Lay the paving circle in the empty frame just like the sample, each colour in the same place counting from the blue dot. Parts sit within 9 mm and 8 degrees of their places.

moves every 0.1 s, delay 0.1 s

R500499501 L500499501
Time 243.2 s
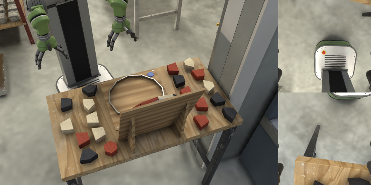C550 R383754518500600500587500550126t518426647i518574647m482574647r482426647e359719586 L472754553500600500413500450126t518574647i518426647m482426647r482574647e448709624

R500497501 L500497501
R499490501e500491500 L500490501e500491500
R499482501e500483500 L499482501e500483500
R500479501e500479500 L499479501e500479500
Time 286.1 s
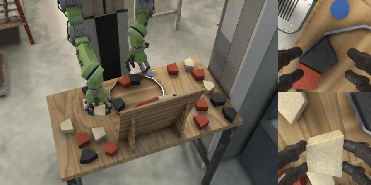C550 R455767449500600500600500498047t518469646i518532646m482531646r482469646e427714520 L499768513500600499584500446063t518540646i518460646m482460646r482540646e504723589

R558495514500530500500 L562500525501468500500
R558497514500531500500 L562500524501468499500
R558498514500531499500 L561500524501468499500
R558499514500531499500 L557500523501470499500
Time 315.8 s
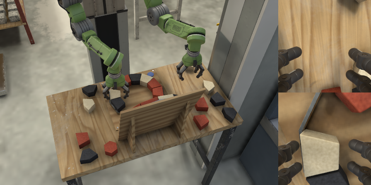C550 R466778480499600502600501507069t518457647i518542646m482542646r482457647e424724543 L559768503500600500598500520066t518541646i518459646m482460646r482541646e520721568

R496481499
R489480495500498500500
R474482488500496500500
R459487480500494500500
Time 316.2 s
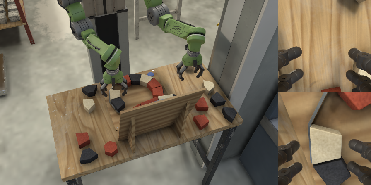C550 R461770478499600501599501510069t518457647i518542646m482543646r482457647e423723542 L559768503500600500598500520066t518541646i518459646m482460646r482541646e520721568

R449492475500492499500 L499499501
R444496472499491499500
R442498472499491500500
R443498472499491501500
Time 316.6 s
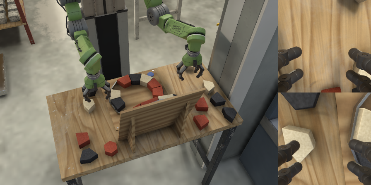C550 R438768466500600501597499522069t518457647i518542646m482543646r482457647e417721538 L559767503500600500598500520066t518541646i518459646m482460646r482541646e520721568

R447499473499491501500
R453499476499492500500
R468500484499495500500
R483499492
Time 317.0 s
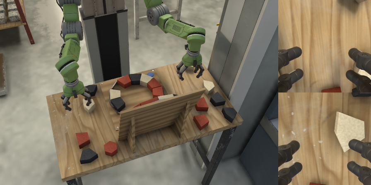C550 R419768456501600500594499533069t518457647i518542646m482543646r482457647e413719532 L559767503500600500598500520066t518541646i518459646m482460646r482541646e520721568

R493499498499499501500
hold
hold
hold
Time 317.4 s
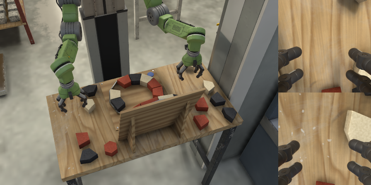C550 R417768455500600500594500534069t518457647i518542646m482543646r482457647e412719531 L559767503500600500598500520066t518541646i518459646m482460646r482541646e520721568

hold
hold
B503500500
B510500500
B521500500
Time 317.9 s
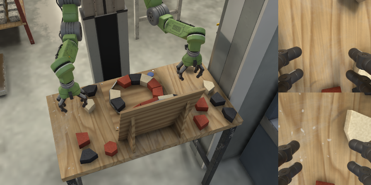C550 R418767454500600499594500534069t518457647i518542646m482543646r482457647e413719530 L560767502500600500598500520066t518541646i518459646m482460646r482541646e521721566

B532500500
B541500500
B547500500
B549500500
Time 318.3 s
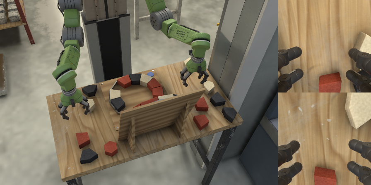C550 R423768439500600500594500534069t518457647i518542646m482543646r482457647e418719515 L565767486500600500598500520066t518541646i518459646m482460646r482541646e526720551

B547500500
R499498503500500500500 B543501500
B536501500
B526500500
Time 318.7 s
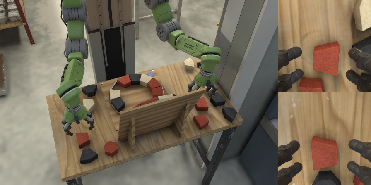C550 R430768421500600500594500534069t518457647i518542646m482543646r482457647e425719497 L571768468500600500598500520066t518541646i518459646m482460646r482541646e532721534

B515500500
hold
hold
hold
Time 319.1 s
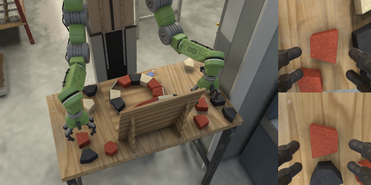C550 R431768417500600500594500534069t518457647i518542646m482543646r482457647e426719494 L573768465500600500598500520066t518541646i518459646m482460646r482541646e533721531

hold
hold
hold
hold
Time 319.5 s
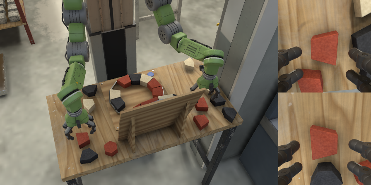C550 R431768418500600500594500534069t518457647i518542646m482543646r482457647e426719493 L573767465500600500598500520066t518541646i518459646m482460646r482541646e534720530

hold
hold
L499505503
L498512504
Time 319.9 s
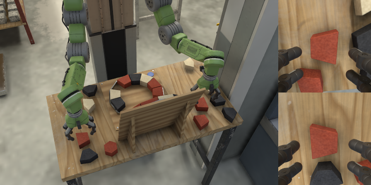C550 R431768418500600500594500534069t518457647i518542646m482543646r482457647e426719494 L573768465500600500598500520066t518541646i518459646m482460646r482541646e533721530

L498518504
L499519503
L499519502
L499516501
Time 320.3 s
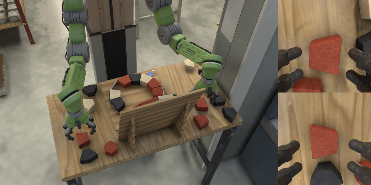C550 R431768417500600500594500534069t518457647i518542646m482543646r482457647e426719493 L572776466500600500598500520066t518541646i518459646m482460646r482541646e532723532

L499511501
L499507502
hold
hold
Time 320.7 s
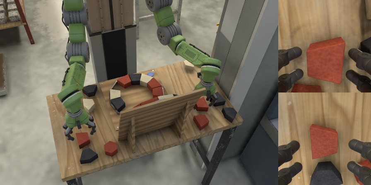C550 R431768418500600500594500534069t518457647i518542646m482543646r482457647e426719494 L572780466500600500598500520066t518541646i518459646m482460646r482541646e532724532

hold
hold
hold
L501500500
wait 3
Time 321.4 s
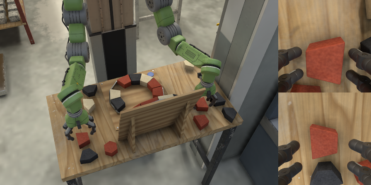C550 R431768418500600500594500534069t518457647i518542646m482543646r482457647e426719494 L572780466500600500598500520066t518541646i518459646m482460646r482541646e532724532

Lt500495500i500505500m500505500r500495500
hold
Lt500495500i500505500r500495500
Lt500495500i500505500m500505500r500495500
Lt500495500i500505500m500505500r500495500
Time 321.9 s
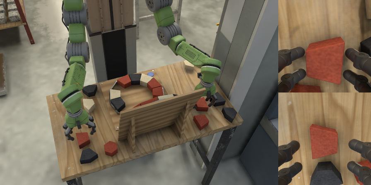C550 R431768418500600500594500534069t518457647i518542646m482543646r482457647e426719494 L572780466500600500598500520055t518535646i518465646m482465646r482536646e532724532

Lt500495500i500505500r500495500
Lt500495500i500501500m500500501r500495500
Lt500499500i500501500m500501500r500499500
Lt500492498i500513497m500513497r500488497
Lt500484496i500526493m500526493r500477494
Lt500479493i500532489m500532489r500470490
Li500531490m500530490r500471491
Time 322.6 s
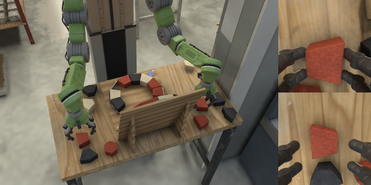C550 R431768417500600500594500534069t518457647i518542646m482543646r482457647e426719494 L572780466500600500598500520047t518531646i518468646m482468646r482531646e532724532

L500495501
L500488501
L500481500t500480494
L499478501500501500500
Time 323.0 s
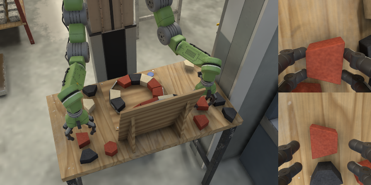C550 R431768417500600500594500534069t518457647i518542646m482543646r482457647e426719494 L572776466500600500598500520046t518531646i518468646m482468646r482531646e532723532

L491477500500506500500
L478480499500515500500
L461485497500526500500
L446490496500536500500
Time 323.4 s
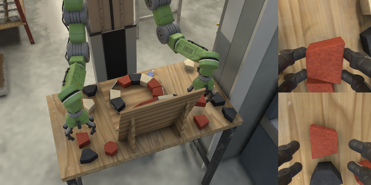C550 R431768418500600500594500534069t518457647i518542646m482543646r482457647e426719494 L563769465500600500600500499046t518531646i518468646m482468646r482531646e529722533

L437492496500543500500
L433495496501546500500
L433496495501546501500
L433497495500546501500
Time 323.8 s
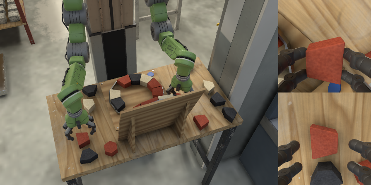C550 R430768418500600500594500534069t518457647i518542646m482543646r482457647e426719494 L536767463501600500579499438046t518531646i518468646m482468646r482531646e521722537

L433498495500546501500
L433500496500547501500
L432500495500547501500
L432500495500546501500
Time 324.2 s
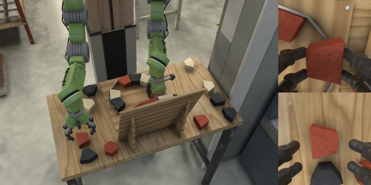C550 R431768417500600500594500534069t518457647i518542646m482543646r482457647e426719493 L508767461501600500522500402046t518531646i518468646m482468646r482531646e515720536

L435500495500544501500
L441501496500541501500
L454501497499533501500
L471500498499520501500
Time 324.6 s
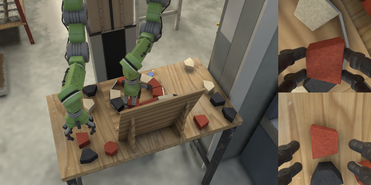C550 R430768417500600500594500534069t518457647i518542646m482543646r482457647e426719493 L483768459501600500464501407046t518531646i518468646m482468646r482531646e508718531

L487499500500509502500
hold
L501499501
R501499501
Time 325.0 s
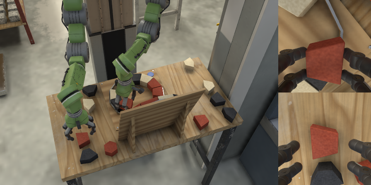C550 R431768417500600500594500534069t518457647i518542646m482543646r482457647e426719494 L479768459500600500456500410046t518531646i518468646m482468646r482531646e507718530

hold
hold
R500505502 L500500500
R499512502 L501501500499501500500
R499517502 L501503501
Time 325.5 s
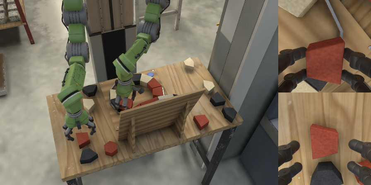C550 R430770418500600500594500534069t518457647i518542646m482543646r482457647e426720494 L479768458500600500456500410046t518531646i518468646m482468646r482531646e507718530

R500518502 L501505501
R501517501 L501508501
R501515501 L501511501
R501511502 L501513501
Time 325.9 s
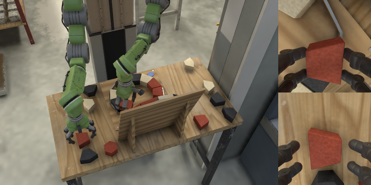C550 R430777417500600500594500534069t518457647i518542646m482543646r482457647e426721494 L480771458500600500456500410046t518531646i518468646m482468646r482531646e507719530

R501507502 L501513501
L500511501500500500500
R500500501 L499509501
L499506501
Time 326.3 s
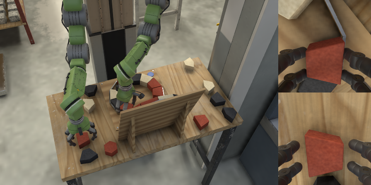C550 R430780418500600500594500534069t518457647i518542646m482543646r482457647e426722495 L479777458500600500456500410046t518531646i518468646m482468646r482531646e507720530

L500504501
hold
L500499501
hold
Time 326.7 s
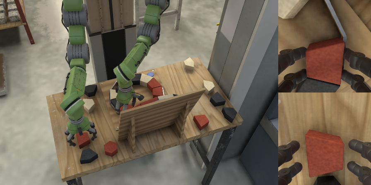C550 R430780418500600500594500534069t518457647i518542646m482543646r482457647e426722495 L479779458500600500456500410046t518531646i518468646m482468646r482531646e507721530

hold
hold
hold
R501499501
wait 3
Rt500505500i500495500m500495500r500505500 L500500501t500490498i500516497m500516497r500485497
Lt500501500i500501500m500501500r500499500
Rt500505500i500495500m500495500r500505500 Li500499500m500499500r500501500
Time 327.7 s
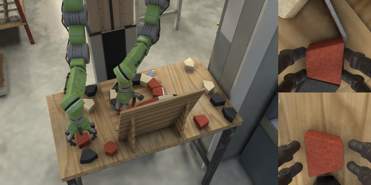C550 R430780418500600500594500534063t518461647i518539646m482540646r482460647e426722495 L479779458500600500456500410048t518532646i518468646m482468646r482532646e507720530

Rt500505500i500495500m500495500r500505500 Lt500501500i500499500m500499500r500501500
Rt500505500i500495500m500495500r500505500 Lt500501500i500498500m500498500r500501500
Rt500505500i500495500m500495500r500505500 Lt500502500i500498500m500498500r500502500
Rt500505500i500495500m500495500r500505500 Lt500507500i500494500m500494500r500507500
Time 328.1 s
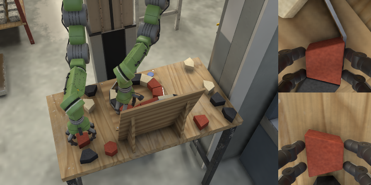C550 R430780417500600500594500534052t518466647i518534646m482534646r482465647e426722495 L479779458500600500456500410052t518534646i518465646m482465646r482534646e507721530

Rt500505500i500495500m500495500r500505500 Lt500506500r500506500
Rt500500499i500501500m500501500r500505500 Li500496500m500496500
Rt500505499i500493499m500493499r500507499 L501499501
Rt500513497i500481496m500481496r500518496
Rt500521494i500470491m500470491r500528491
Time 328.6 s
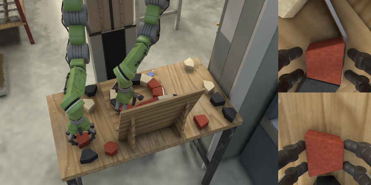C550 R430780417500600500594500534048t518469646i518533646m482533646r482468647e426722495 L479779458500600500456500410063t518540646i518460646m482460646r482539646e507721530

R501495501t500522494i500469490m500469490r500530490 L501495501
R501488501 L500489501
R501480501 L503483502500498500500
R501477502 L508480503500495500500
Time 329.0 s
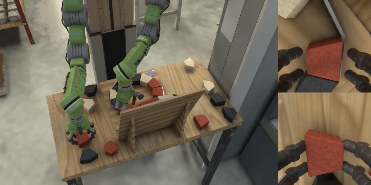C550 R430776417500600500594500534046t518469646i518532646m482532646r482469647e426721495 L479775458500600500457500410063t518540646i518460646m482460646r482539646e507720530

R504477509500502500500 L521480505500487500500
R509480519500505500500 L539484507500476500500
R516485532500509500500 L554490509500467500500
R522489545500513500500 L563494511500461500500
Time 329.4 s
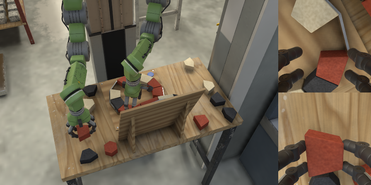C550 R434769425500600499596500527046t518469646i518532646m482532646r482469647e426721501 L494769460500600499487499401063t518540646i518460646m482460646r482539646e512720534

R525492554501516500500 L568497512500458500500
R526495557501516500500 L568499512501457499500
R526497556501516500500 L568500511501457499500
R527498556501517500500 L568500510501457499500
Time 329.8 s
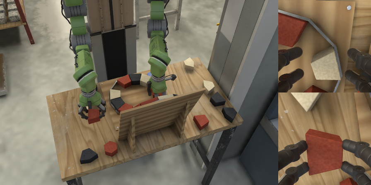C550 R445766448500600499600500504046t518469646i518532646m482532646r482469647e425724520 L523768464499600499547500412063t518540646i518460646m482460646r482539646e518722540

R526499556501517500500 L567500510500457499500
R526500557501517500500 L568500510500457499500
R526502557501516499500 L568500511500457499500
R527502557501516499500 L568499511501457499500
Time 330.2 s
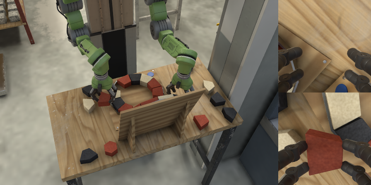C550 R456766471500600499598500479046t518469646i518532646m482532646r482469647e418725535 L551768468499600499590501457063t518540646i518460646m482460646r482539646e524722539

R525502555501516499500 L568499511501457499500
R523503551501515500500 L568499510500457499500
R518503540501512500500 L565500510500459499500
R511501525501507499500 L561500509500462499500
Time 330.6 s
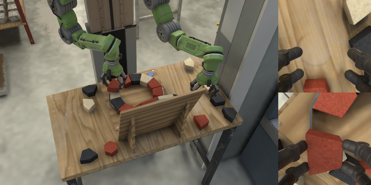C550 R465767491499600499591500459046t518469646i518532646m482532646r482469647e408726537 L579768473499600500599501517063t518540646i518460646m482460646r482539646e535721533

R505500513501503499500 L547499507500470499500
L529499505500481499500
L513499503500491499500
hold
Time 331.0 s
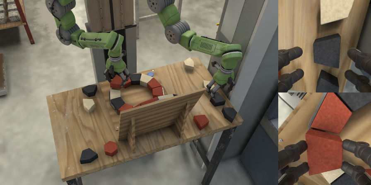C550 R467767494500600500590500457046t518469646i518532646m482532646r482469647e406726537 L594768475499600500589501546063t518540646i518460646m482460646r482539646e542719530

hold
hold
hold
hold
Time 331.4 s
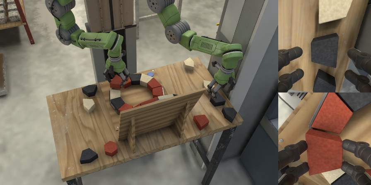C550 R467767494500600500590500457046t518469646i518532646m482532646r482469647e406726537 L594768475500600500588500547063t518540646i518460646m482460646r482539646e542719530

hold
R499500501
R499500501
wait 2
R498501499 L499505500
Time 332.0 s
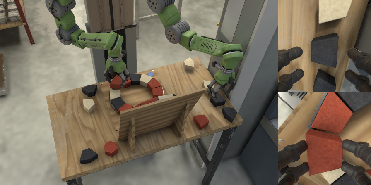C550 R467768494500600500590500457046t518469646i518532646m482532646r482469647e406726537 L594768475500600500589500547063t518540646i518460646m482460646r482539646e542719530

R498502497 L499512499
R498504498 L499517499
R499505499 L499518499
R499508500 L499518500
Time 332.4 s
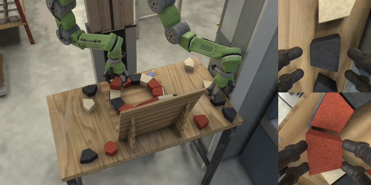C550 R466770493500600500590500457046t518469646i518532646m482532646r482469646e407726538 L593774474500600500588500547063t518540646i518460646m482460646r482539646e542720530

R499511501 L499516501
R498515500 L499511501500500499500
R499514500 L499507500
R499512501
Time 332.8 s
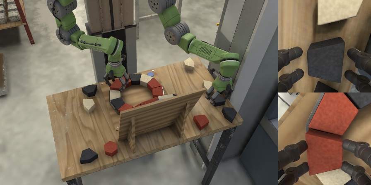C550 R467775493500600500590500457046t519470646i518532646m482532646r482469646e406727538 L593780474500600500589500547063t518540646i518460646m482460646r482539646e541721531

R497513501500499500500
R497507501
R497504501
hold
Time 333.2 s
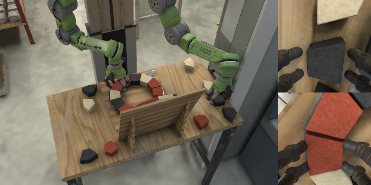C550 R467778493500600500591500458046t518470646i518532646m482532646r482469646e405727539 L594780474500600500589500547063t518540646i518460646m482460646r482539646e541721531

hold
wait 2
L499499501
hold
L498499501
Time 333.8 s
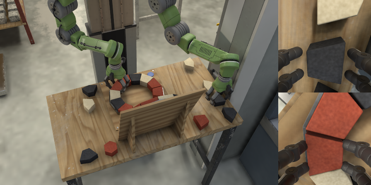C550 R467778493500600500591500458046t518470646i518532646m482532646r482469646e405727539 L594780474500600500589500547063t518540646i518460646m482460646r482539646e541722531

hold
hold
hold
R499495501
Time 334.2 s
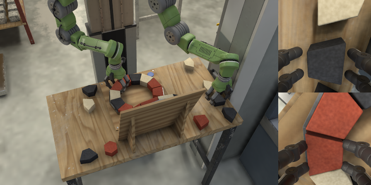C550 R467778493500600500591500458046t518470646i518532646m482532646r482469646e405727539 L593780474500600500589500547063t518540646i518460646m482460646r482539646e541722531

R500488501500500500500
R500482500
R499480501
R500482502
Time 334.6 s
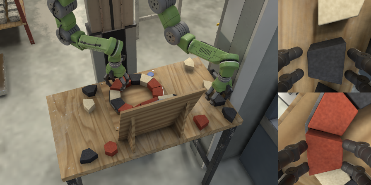C550 R467772493500600500591500458046t518470646i518532646m482532646r482469646e406727538 L593780474500600500589500547063t518540646i518460646m482460646r482539646e541722531

R500485502499501500500
R499491502
R499495502
R499497501
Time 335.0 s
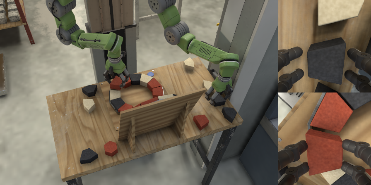C550 R467768493500600500590500457046t518470646i518532646m482532646r482469646e406726537 L593780474500600500589500547063t518540646i518460646m482460646r482539646e541722531

hold
hold
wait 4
R499499502
hold
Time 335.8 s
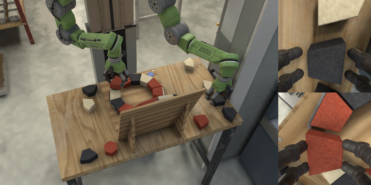C550 R467768494500600500590500457046t518470646i518532646m482532646r482469646e406726537 L593780474500600500588500547063t518540646i518460646m482460646r482539646e541722531

R499499501
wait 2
R499500501502501500500
R500501501503501499500
R500502501503500499500
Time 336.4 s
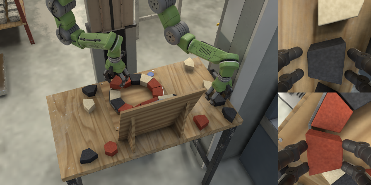C550 R467768494500600501590500456046t518470646i518532646m482532646r482469646e407726538 L593780474500600500589500547063t518540646i518460646m482460646r482539646e541722531

R499503501
R499506500
R500510501
R499513501
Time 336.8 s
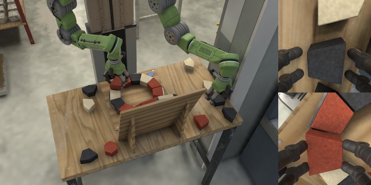C550 R467770494501600503590501457046t518470646i518532646m482532646r482469646e407727538 L593780474500600500589500547063t518540646i518460646m482460646r482539646e541722531

R499514501
R499512501
R499510501
R498507501
